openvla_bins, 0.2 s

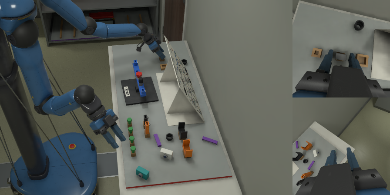R -107 170 1332, 55 81 22, -59 56 -58, 33. L 96 -268 2130, 56 54 63, 14 69 -71, 48. Base. Camera 1348, 0 -72 -70

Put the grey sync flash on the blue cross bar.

128 128 128 128 128 128 90 129 129 130 128 128 128 131 128 128 128
